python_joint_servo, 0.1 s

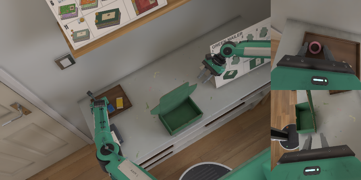R joints 78 55 -93 96 117 -55 -64, 592 -207 193, -2 63 -77, 100 3 0, 30. L joints 69 26 -101 35 80 -27 23, 876 370 26, 61 2 -79, 3 -100 0, 56. Torso joints 732. Base. Camera 181 282 1186, 48 -12 -87, -47 -87 -14
right.servo_j([1.359, 0.960, -1.629, 1.680, 2.043, -0.961, -1.120])
right.gripper.move(0.030)
left.servo_j([1.211, 0.446, -1.757, 0.610, 1.396, -0.475, 0.401])
left.gripper.move(0.056)
torso.move(0.732)
base.move(0.000, 0.000, 0.000)

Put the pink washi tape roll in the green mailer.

left.servo_j([1.202, 0.438, -1.753, 0.593, 1.398, -0.467, 0.393])
